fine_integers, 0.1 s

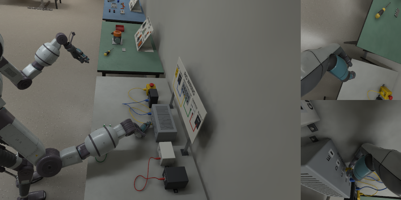R 901 -309 841, 91 41 -10, -14 7 -99, 2, tips 24 41 153, 24 71 155, 9 56 78. L 668 432 967, 68 -64 -37, 0 -50 86, 10, tips 22 -36 153, 23 -80 155, 9 -54 93. Base. Camera 362 -1087 1885, 42 63 -65, 88 -45 14
90067,-30884,84085,-13882,10238,-7658,151,2357,4149,15283,2421,7090,15489,883,5588,7839,66803,43235,96689,19857,4425,7717,1044,2174,-3620,15350,2313,-7966,15502,887,-5443,9274,0,0,0

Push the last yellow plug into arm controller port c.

90464,-30937,83987,-13859,10219,-7668,0,2457,5450,14932,2621,5791,15039,879,5591,7831,66840,43222,96661,19859,4427,7712,1050,2135,-3643,15335,2277,-7978,15478,884,-5444,9227,2,-7,-1
